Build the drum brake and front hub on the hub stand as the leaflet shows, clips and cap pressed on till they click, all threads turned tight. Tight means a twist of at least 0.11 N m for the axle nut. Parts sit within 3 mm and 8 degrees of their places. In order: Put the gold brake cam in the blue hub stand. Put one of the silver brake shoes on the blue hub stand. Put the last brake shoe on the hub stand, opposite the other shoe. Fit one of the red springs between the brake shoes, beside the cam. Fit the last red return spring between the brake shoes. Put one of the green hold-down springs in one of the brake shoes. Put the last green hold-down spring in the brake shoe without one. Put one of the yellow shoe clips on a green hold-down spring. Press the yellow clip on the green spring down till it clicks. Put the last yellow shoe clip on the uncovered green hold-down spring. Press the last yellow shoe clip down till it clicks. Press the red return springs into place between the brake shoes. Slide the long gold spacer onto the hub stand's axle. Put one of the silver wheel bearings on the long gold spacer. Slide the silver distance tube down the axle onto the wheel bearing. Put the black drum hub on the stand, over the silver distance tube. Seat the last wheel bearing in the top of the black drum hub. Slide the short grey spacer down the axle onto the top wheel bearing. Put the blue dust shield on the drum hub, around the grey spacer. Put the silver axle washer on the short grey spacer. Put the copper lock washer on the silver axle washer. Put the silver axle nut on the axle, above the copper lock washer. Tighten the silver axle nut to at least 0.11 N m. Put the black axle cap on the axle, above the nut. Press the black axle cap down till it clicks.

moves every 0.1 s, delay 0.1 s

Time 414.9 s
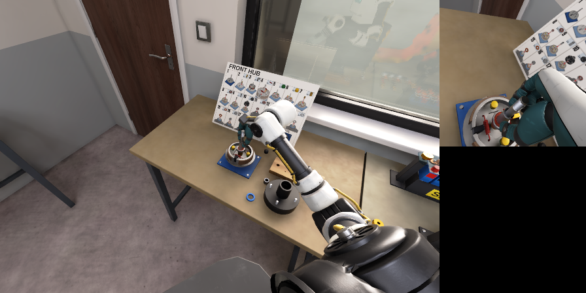C547 R522631384480598493469500595014t515526624i515568625m507544574r490540565l478539559e572615297 E473546

R507484502
R506486501
R503490500
hold
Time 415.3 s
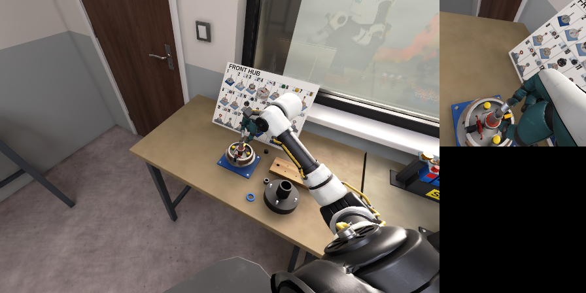C547 R524626385480598494469500595014t515526624i515568625m507544574r490540565l478539559e576611299 E473546

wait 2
Rt500499500i500502500m500500501
Rt500491502i500511502m499500511
Rt500477502i503523502m498514535
Rt500469499i507531499m497543547
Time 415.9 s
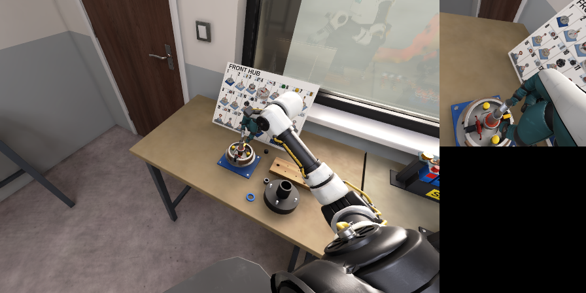C547 R524626385480598493469500595018t515524625i515571626m506543577r490540565l478539559e576611299 E473546

Rt500471497i506522498m499557537
Ri506515497m502542515
Rm503523501
Rm502511499
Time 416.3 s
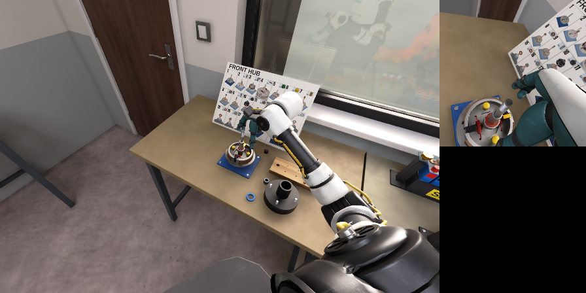C547 R524626385480598493469500595095t515489623i522603625m505596626r490540565l478539559e576611299 E473546

hold
Rm500503500
hold
hold
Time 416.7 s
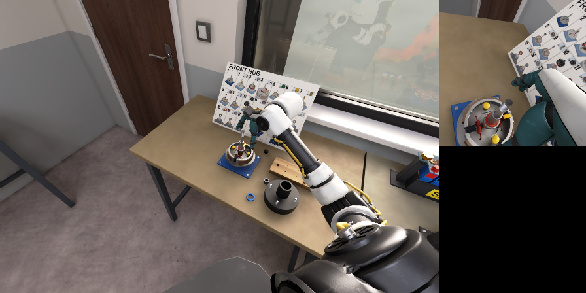C547 R524626385480598493469500595096t515488623i524606624m507607625r490540565l478539559e576611299 E473546

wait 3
R506487498500493500500t500511502i500495501m500494500
R513476496500485499500t500518502i500488501m500488500
R518471493501478499500t500516501i500487501m500488500
R519472490501473500500t500512500i500489500m500488500
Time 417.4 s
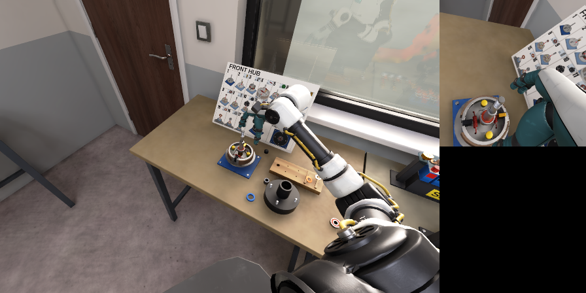C547 R529619383482598490452500588077t515503625i524594626m507596625r490540565l478539559e588599301 E473546

R518478487500471500500i500489500m500488500
R517484486500471499500t500504500i499500500m500497500
R514490484501471500500t501512500i499498500m500498500
R513495483501471500500t500503500i500496500m500495500
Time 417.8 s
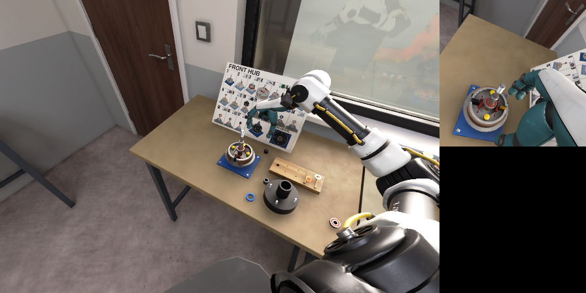C547 R537613377489598485420500560061t515512624i523588626m507588625r490540565l478539559e599581302 E473546

R512501482501471500500i500497500m500495500
R511504481501471500500i500496500m500496500
R510508479500471499500t500505500i500498500m500498500
R509510478500471499500t501515499i500494500m500494499r500500498l501500498
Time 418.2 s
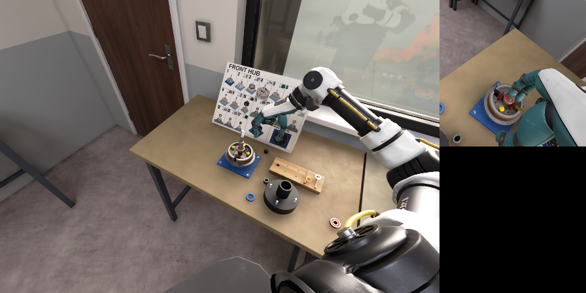C547 R541614371495598483404500528055t515513624i523583626m506583625r490540565l478539559e599578302 E473546

R509512477501471500500t500498500i500499500m500499500r500500501l501500500
R509513476501471500500m500501500
R508515474501471500500
R507515473501471500500
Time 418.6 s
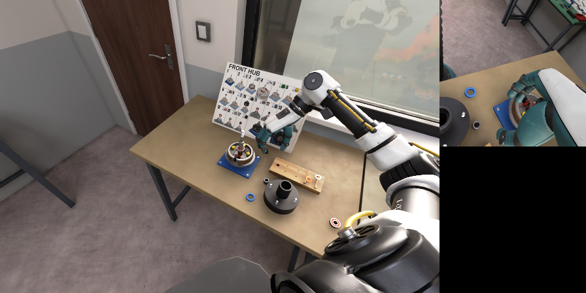C547 R546620361502599484401500486052t515514624i523581626m506581625r491540566l479539559e598581303 E473546

R507516473500472500500
R507516472500472500500
R507517471501471500500
R507516471501472500500
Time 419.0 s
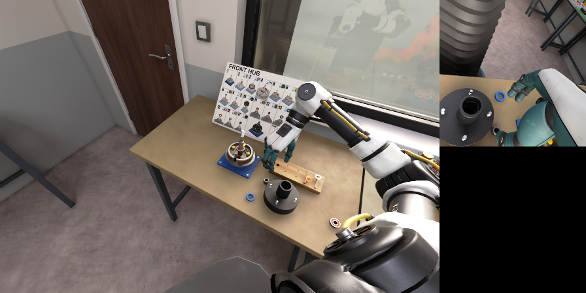C547 R549627350507599487415500447055t515512624i523582626m506581625r491540566l479539559e597585301 E473546

R506514475500476500500
R504510479500480500500
R502505488500489500500
R500501495500496500500
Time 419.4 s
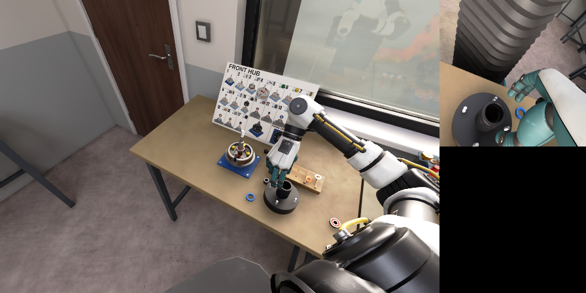C547 R552633341510599492437500422055t515512624i523582626m506581625r491540566l479539559e598588298 E473546

hold
hold
R504502497500499499500
R509506494
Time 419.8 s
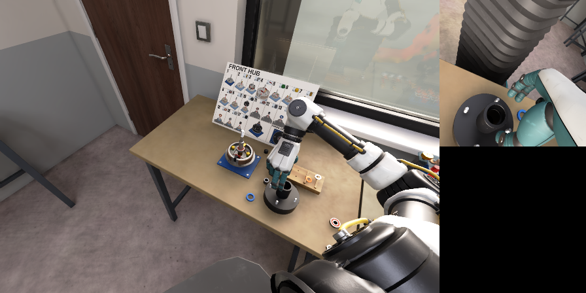C547 R552634340511599492438500421055t515512624i523582626m506581625r491540566l479539559e598588298 E473546

R508509495500499500500
R504509497
R500509499
R499508500
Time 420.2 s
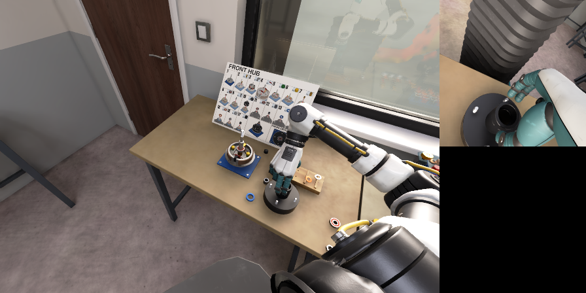C547 R555638339511599492440500420055t515512624i523582626m506581625r491540566l479539559e600587296 E473546

R499508499
R499507499
R499505499
hold
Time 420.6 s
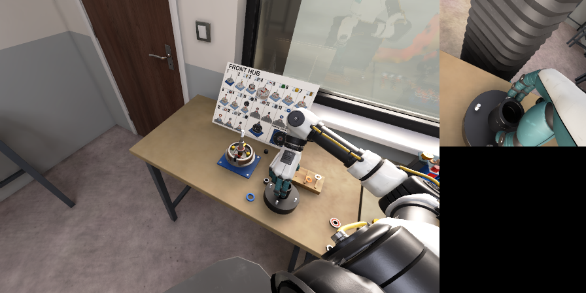C547 R555642339511599492439500420055t515512624i523582626m506581625r491540566l479539559e598590295 E473546

hold
Rt500506500i500495500m500495500
hold
Ri500495500m500495500
Rt500504500i500494500m500495500
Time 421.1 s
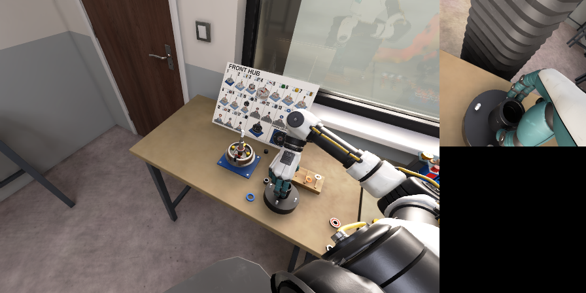C547 R555642339511599492439500420047t515516624i523578626m506578625r491540566l479539559e598591295 E473546

Rt500504500i500494500m500495500
Rt500499500i500494500m500495500
Rt500501500i500498500m500499500
Rt501512498i500494499m500496499r500500498l500500499
Rt502524495i499489497m499491497r500500497l500500498
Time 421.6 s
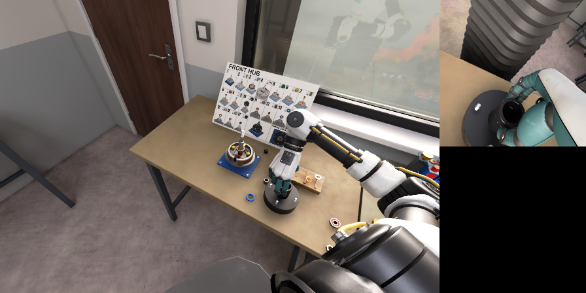C547 R555642339511599492440500420041t515517625i524572626m506573625r491540566l479539559e598591295 E473546

Rt503530492i499485496m499487496l500500497
Rr500500497
Rt502529492i498483496m500486496r500500497l501501497
hold
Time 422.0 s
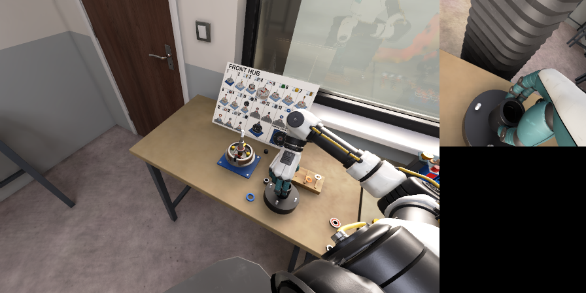C547 R555642339511599492439500420037t515520624i524571626m506572625r491540562l479539556e598591295 E473546

Rm500486495r499500497l500501498
Rl500500498
Rt502523494i498488497m500490497r500500498
Rt500508499i499496499m500497499r500500501l501500500
Rt500499500i500501500m500501500l501500501
Rt500497500i500503500m500503500r500500502
